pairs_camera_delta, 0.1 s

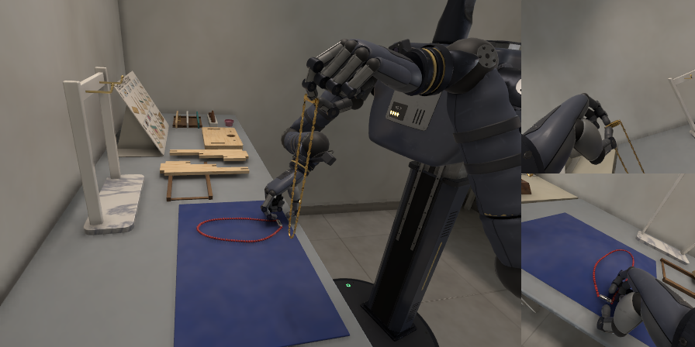R 55 123 779, 1 99 16, -95 6 -31, 13, tips 17 27 106, 17 67 107, 6 44 74, -10 40 66, -21 39 59. L 68 -95 402, -76 60 23, 60 53 60, 0, tips 18 -36 107, 19 -54 108, 7 -45 63, -10 -44 55, -22 -42 50. Base. Camera 1249, 8 -91 -42

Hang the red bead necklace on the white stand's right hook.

R: position x=-6 y=+10 z=+6 rotation rx=-0.1 ry=+1.4 rz=+0.6 grip=-1 thumb thumb_x=+0 thumb_y=+1 thumb_z=+0 index index_x=+0 index_y=-2 index_z=+0 middle middle_x=-1 middle_y=+0 middle_z=+0 little little_x=+0 little_y=+0 little_z=+0 | L: position x=+0 y=+0 z=+0 thumb thumb_x=+0 thumb_y=-9 thumb_z=-4 index index_x=+3 index_y=+12 index_z=-9 middle middle_x=+0 middle_y=-1 middle_z=-1 ring ring_x=+0 ring_y=+0 ring_z=+0 little little_x=+1 little_y=+0 little_z=+0 | base forward=+0 left=+0 turn_left=+0.0
